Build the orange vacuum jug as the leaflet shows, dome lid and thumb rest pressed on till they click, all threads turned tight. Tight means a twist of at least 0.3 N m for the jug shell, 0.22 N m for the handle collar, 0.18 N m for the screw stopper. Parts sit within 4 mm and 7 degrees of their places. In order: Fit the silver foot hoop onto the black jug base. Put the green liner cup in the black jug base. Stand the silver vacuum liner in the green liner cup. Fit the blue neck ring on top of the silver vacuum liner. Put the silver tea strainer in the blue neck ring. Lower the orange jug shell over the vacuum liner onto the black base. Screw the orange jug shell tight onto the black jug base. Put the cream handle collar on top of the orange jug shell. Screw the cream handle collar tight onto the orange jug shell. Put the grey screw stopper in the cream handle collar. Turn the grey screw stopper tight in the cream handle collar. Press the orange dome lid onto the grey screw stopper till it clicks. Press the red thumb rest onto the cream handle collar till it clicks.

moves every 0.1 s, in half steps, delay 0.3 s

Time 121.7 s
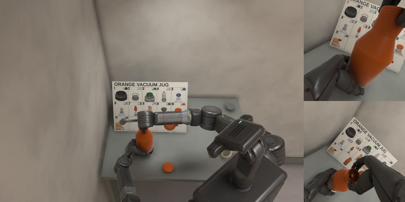C548 R481801480500600500493500600042t513517624i524574625m506575625r490543556l478541551e561766464 L479845478572559538547500412085t515502625i524401625m507402626r490457556l478458551e476796367

R504498498500406502500t500494500i500506500m500506500r500498503l500499503
R502496498500406500500t500496500m500504500r500499506l501498507
R502498498500410500500t501499500r500499504
R500496498500442502500r500500503l500500503
Rr500500502l500500502
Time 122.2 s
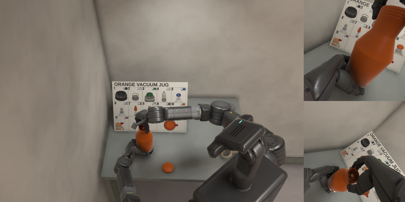C548 R482801480500600500440500580053t514512624i524580625m506580625r490541557l478540552e574766471 L479846478571559538547500412085t515502625i524401625m507402626r490457556l478458551e476796366

Rt500501500l500500502
Rr500500502
Rr500500502
Rr500500502
Rr500500502
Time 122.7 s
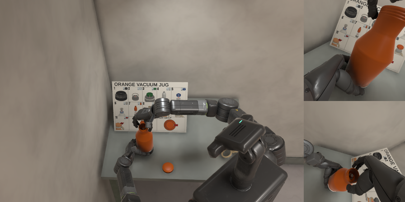C548 R481801480500600500412500548055t515511624i524582625m506582625r490540564l478539559e581765474 L479846479571559538547500412085t515502625i524401625m507402626r490457556l478458551e476796366

R502496496
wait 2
Lt502469499i500513502m499517499
hold
Rt500505500i500495500m500495500
hold
R500498498500502500500t500505500i500495500m500495500
Rt500504500i500495500m500495500
